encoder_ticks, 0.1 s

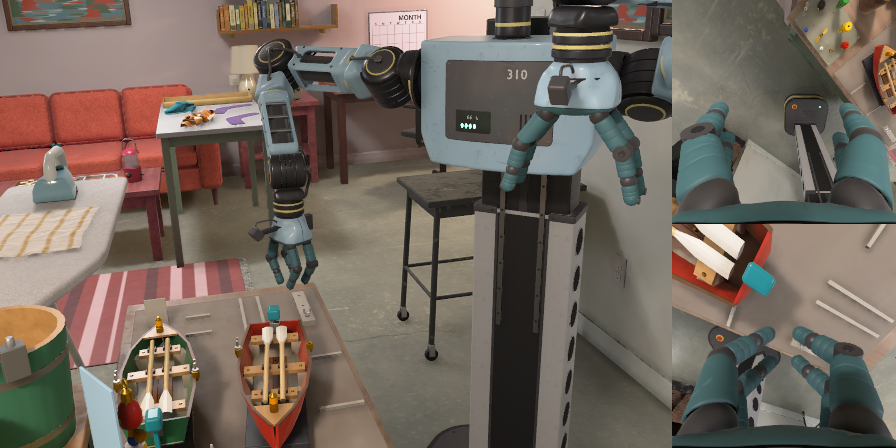R joints 43 100 -82 135 -116 58 -29, 266 -361 145, 1 -1 -100, -30 -96 1, 17, tips 19 -17 131, 19 17 131, -19 16 131, -19 -16 131. L joints 126 41 -111 84 -64 97 -51, 508 226 470, 0 0 -100, 0 -100 0, 112, tips 19 66 131, 19 -66 131, -19 -66 131, -19 66 131. Torso joints 699. Base. Camera 1258 401 678, -79 -52 -32, -54 84 -4
2536,3181,1113,3584,733,2711,1715,17,19,-17,131,19,17,131,-19,16,131,-19,-16,131,3477,2517,789,3000,1315,3150,1470,112,19,66,131,19,-66,131,-19,-66,131,-19,66,131,699,0,0,2048

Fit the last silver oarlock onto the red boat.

2470,3219,1003,3605,572,2589,2005,17,19,-17,131,19,17,131,-19,16,131,-19,-16,131,3476,2516,789,2999,1314,3150,1469,112,19,66,131,19,-66,131,-19,-66,131,-19,66,131,698,0,0,2048
